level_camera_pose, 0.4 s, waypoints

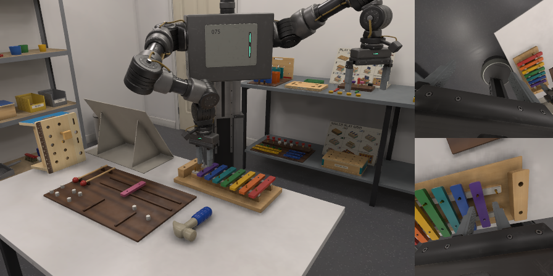R -25 554 1178, 0 100 0, -81 0 59, 36. L 499 243 1049, 0 100 0, -99 0 -14, 110. Base. Camera 643, -1 36 93, 100 3 0
R494639544500600500419500559036 L625561512500600500401500486110 B500500500

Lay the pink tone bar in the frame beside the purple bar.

R453634533500600500418500557036 L624561512500600500401500486110
